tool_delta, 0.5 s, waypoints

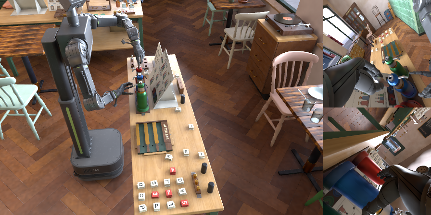R -227 1201 1560, 99 0 11, -11 0 99, 81, tips 13 -8 104, 18 87 105, 3 87 105, -11 87 102, -23 85 87. L -167 985 1600, -1 100 0, -50 -1 86, 10, tips 12 -27 104, 20 -50 106, 5 -49 105, -9 -35 47, -18 -35 43. Base. Camera 1312, 0 66 75, 100 1 0

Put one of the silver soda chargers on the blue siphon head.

R500500500t500499500i500500500m500500500r500500500l500501499 L512467516501500500490t503484494i498511496m500507497r500500500l500500500 B500500500
